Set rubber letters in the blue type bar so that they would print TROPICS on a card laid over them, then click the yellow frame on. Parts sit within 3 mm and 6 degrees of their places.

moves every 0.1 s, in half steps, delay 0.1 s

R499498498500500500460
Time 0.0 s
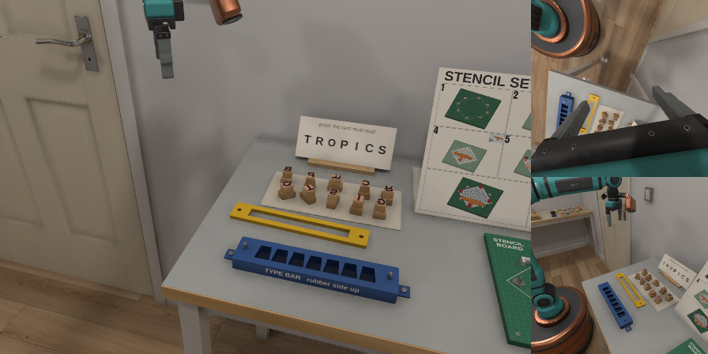C533 R453569450500600500470500596110

R510504493501500497460
R527516490501498494460
R554532481504498488460
R582550475506496484475
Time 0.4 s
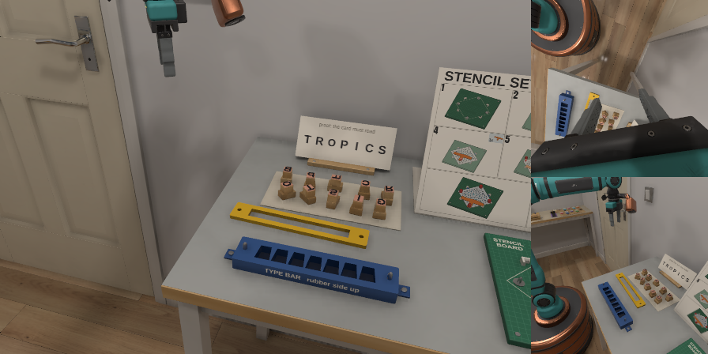C533 R457571450502600500470500595045

R603562468507494478500
R616570465509494477500
R622574463508494476500
R622574463510494475500
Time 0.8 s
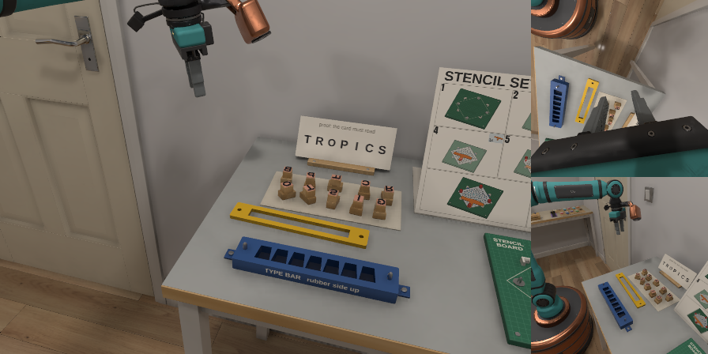C533 R477583444515599506467500594041

R623576462510494475500
R623574462510494475500
R623574462510494475500
R623574462508494473500
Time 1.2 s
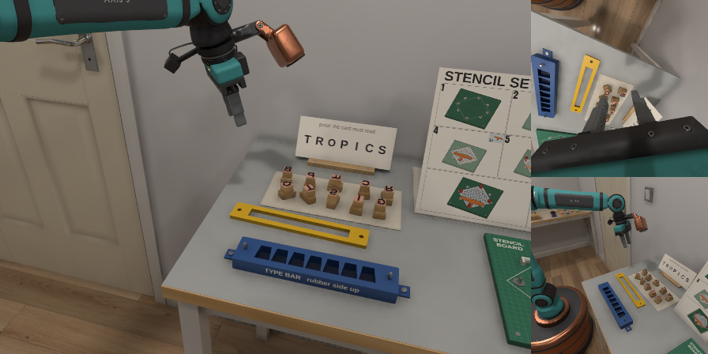C533 R494594439526596511464500593041

R622576463510494475500
R622576463510494475500
R617580466511494476500
R606586468509496477500
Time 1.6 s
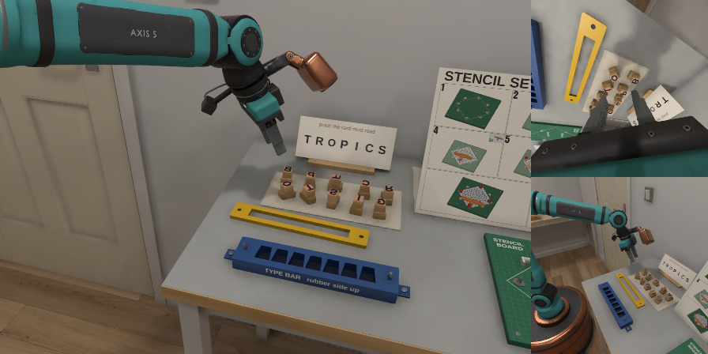C533 R514607434538591516461500592041

R582582475507496481500
R551574483
R525556491503498493500
R508536494
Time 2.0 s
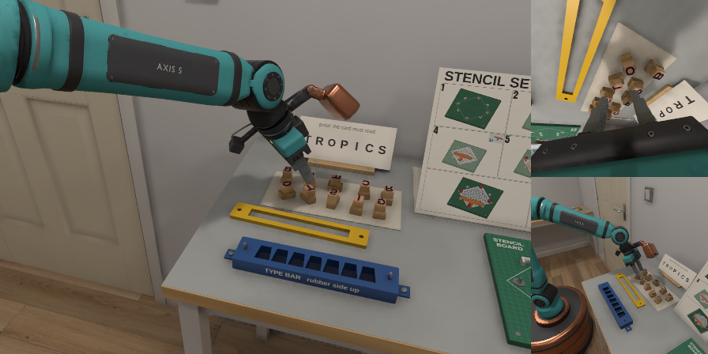C533 R524619431544588520459500591041

R502518496
hold
R499500498
hold
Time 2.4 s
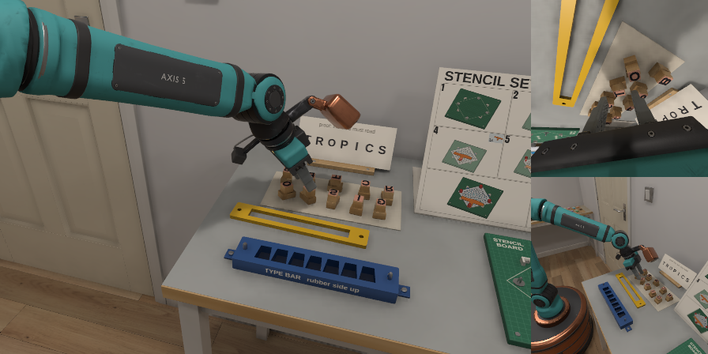C533 R525622431545587520459500591041

hold
hold
hold
R498496497
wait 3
R499498498
R504510499
R509522503500502500500
R515532505
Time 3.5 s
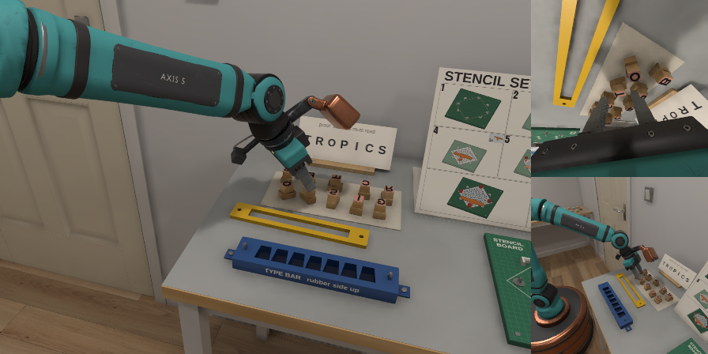C533 R525623431545587520459500591041

R513532506
R509522503
hold
hold
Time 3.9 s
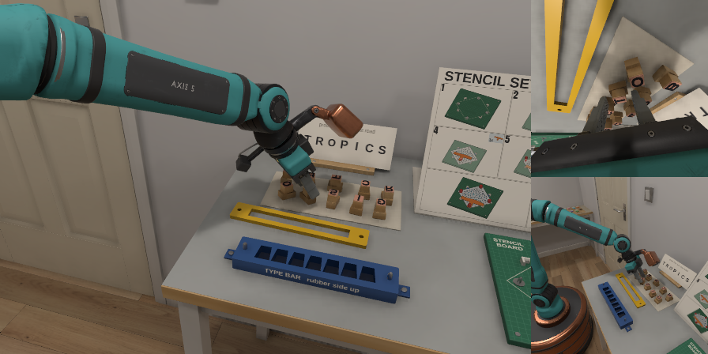C533 R527628432545587520460500591041

R499498498500500500460
hold
hold
hold
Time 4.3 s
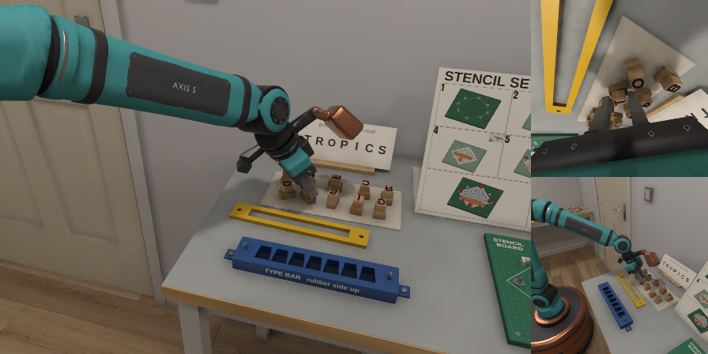C533 R527628432545587520460500591021

hold
hold
R499474498
R499448496502498499500
R502420492502492499500
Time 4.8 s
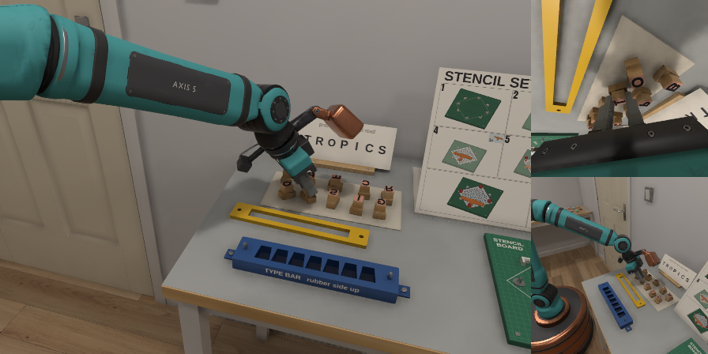C533 R527625432545587520459500591021

R503410483502482499500
R509426470500464500500
R514452455500446500500
R518472443500434500500
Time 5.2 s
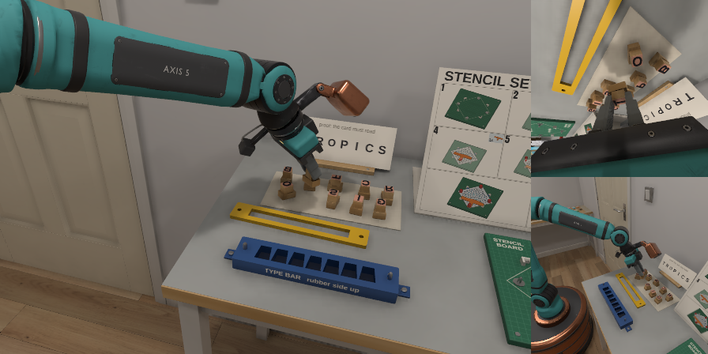C533 R528614428541587527445500584021

R519486437500428500500
R520492436502426499500
R522496435502422499500
R521496431502416499500
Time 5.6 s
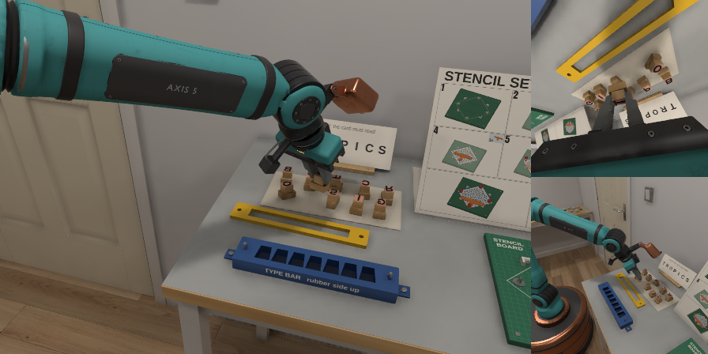C533 R532612418527587541417500555021

R523496425500408500500
R524496420500402500500
R525496414500396500500
R527498410500392500500
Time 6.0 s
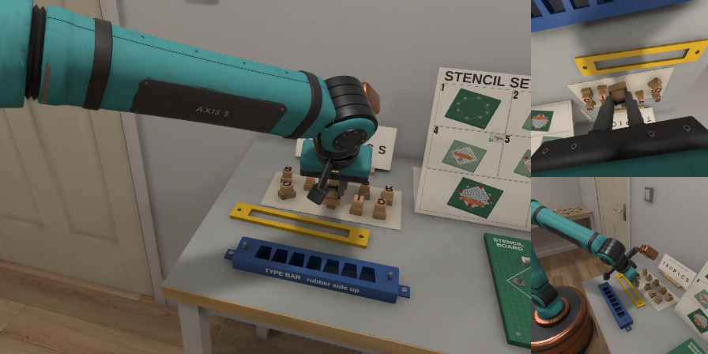C533 R536612406504587549400500507021

R528498408500390500500
R528498408498390501500
R528498408498390501500
R528498408498390501500
